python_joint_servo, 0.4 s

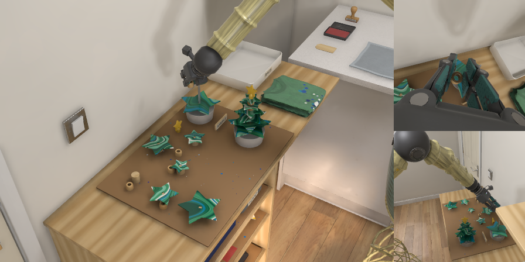R joints 125 2 29 93 81 52 124, 905 -72 225, 60 -38 -71, -55 -84 -1, 22. Torso joints 804. Camera 98 1034 1151, 44 -62 -65, -83 -56 -3
arm.servo_j([2.184, 0.026, 0.510, 1.631, 1.406, 0.915, 2.164])
arm.gripper.move(0.022)
torso.move(0.804)

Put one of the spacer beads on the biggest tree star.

arm.servo_j([2.203, 0.070, 0.492, 1.595, 1.516, 1.004, 2.150])
arm.gripper.move(0.018)
